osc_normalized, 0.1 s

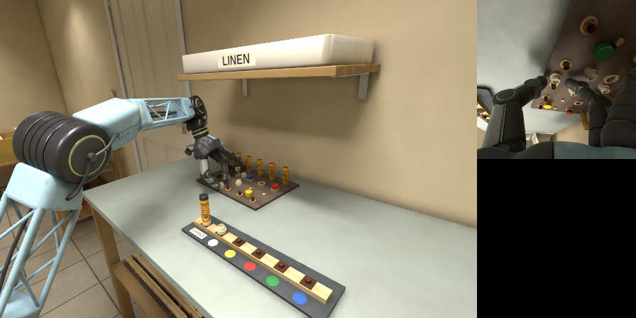R 718 278 41, 21 -27 -94, 86 50 4, 33, tips 0 -30 176, 30 124 157, 0 26 178, -30 124 157. Camera 358 -481 416, 48 81 -33, 85 -52 -5

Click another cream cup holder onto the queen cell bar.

[0.000, 0.000, -0.007, 0.000, 0.000, 0.000, 0.67, 0.000, 0.008, 0.000, 0.000, 0.000, 0.000, 0.000, -0.010, 0.001, 0.000, 0.000, 0.000]
